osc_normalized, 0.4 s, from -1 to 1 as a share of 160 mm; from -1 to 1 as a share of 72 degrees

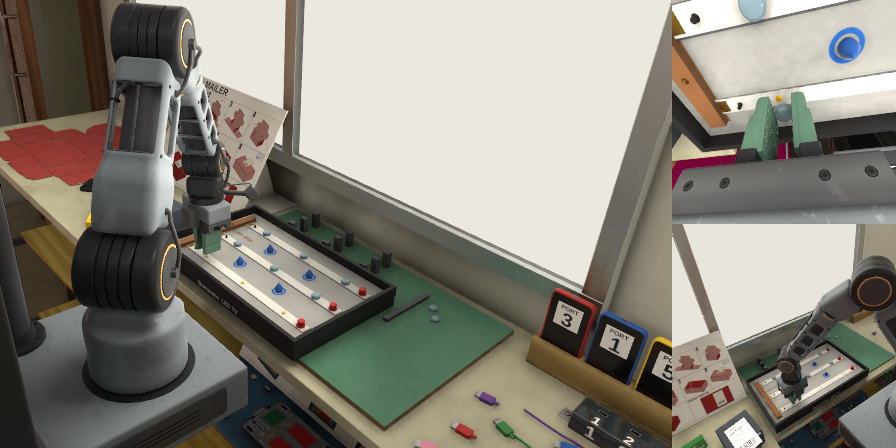R 343 259 73, 0 0 -100, 1 -100 0, 17. Base. Camera -227 -667 698, 63 62 -47, 72 -69 6

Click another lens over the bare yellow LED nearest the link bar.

[-0.008, 0.014, -0.003, 0.000, 0.000, 0.000, 0.99, 0.000, 0.000, 0.000]
